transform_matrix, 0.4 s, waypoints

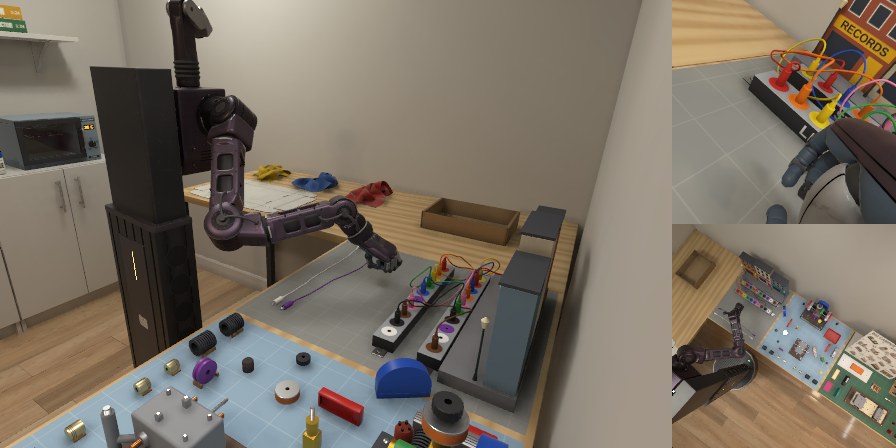R 191 -571 26, 22 6 -97, 40 -92 3, 9, tips 14 24 91, 15 54 91, 5 37 62, -8 34 56, -18 33 49. Base. Camera -612 -1045 490, 74 58 -35, 63 -78 3
matrix: 0.889 0.402 0.220 0.191 0.398 -0.915 0.065 -0.571 0.228 0.030 -0.973 0.026; gripper: 0.009; thumb: 0.014 0.024 0.091; index: 0.015 0.054 0.091; middle: 0.005 0.037 0.062; ring: -0.008 0.034 0.056; little: -0.018 0.033 0.049
base: 0.000 0.000 0.000

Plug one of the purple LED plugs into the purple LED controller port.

matrix: 0.795 0.354 0.492 0.302 0.302 -0.935 0.185 -0.474 0.526 0.002 -0.851 0.027; thumb: 0.014 0.025 0.091; index: 0.014 0.054 0.091; middle: 0.005 0.036 0.063; little: -0.018 0.033 0.050
